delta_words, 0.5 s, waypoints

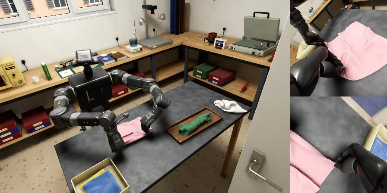R -213 781 690, -22 89 40, 52 45 -72, 0, tips 15 44 124, 22 51 126, 7 51 128, -12 47 122, -27 49 109. L -51 781 820, -5 100 0, 90 5 43, 0, tips 14 -40 125, 21 -53 127, 2 -49 126, -12 -47 122, -28 -49 109. Base. Camera 823, -4 54 84, 100 8 0

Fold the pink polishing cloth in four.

R right 11 down 13 near 15 tipaway 2 tipleft 2t504534480i496478489m498485492r500500500l500500500 L right 9 down 14 near 12 tipnear 1 ccw 4t505462480i498524489m503509495r500500500l500500500 B500500500
